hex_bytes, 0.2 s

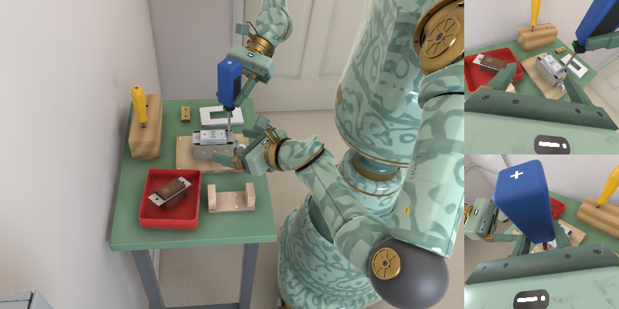R 6 574 706, -51 50 -70, -80 3 60, 42. L 16 630 603, -68 44 58, 65 -1 76, 96. Base. Camera 769, 2 74 67, 100 -2 0

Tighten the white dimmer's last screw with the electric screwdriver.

7FC802803800800800B7B800800800800800800217800800800
